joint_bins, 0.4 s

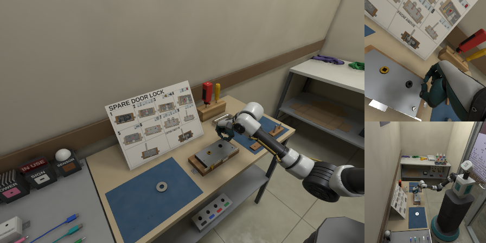R joints 22 20 94 12 -79 16, 544 -366 856, -2 3 -100, 97 -26 -2, 0, tips 18 35 106, 19 54 108, 7 44 65, -10 42 58, -21 41 53. Torso joints 338. Base. Camera 288 238 1452, 51 -60 -61, -77 -63 -3

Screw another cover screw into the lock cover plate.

128 127 126 127 130 127 1 128 128 128 128 128 128 128 128 128 128 128 128 128 128 128 128 128 128 128
